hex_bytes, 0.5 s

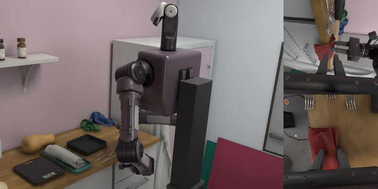R -35 814 1707, -1 100 -2, -76 1 65, 31. L -9 795 1541, -25 21 94, -5 -98 20, 14. Base. Camera 1708, 2 27 96, 100 -6 0

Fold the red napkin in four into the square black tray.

7FE7BD8018077F8800CE7802800804800800800DFF800800800
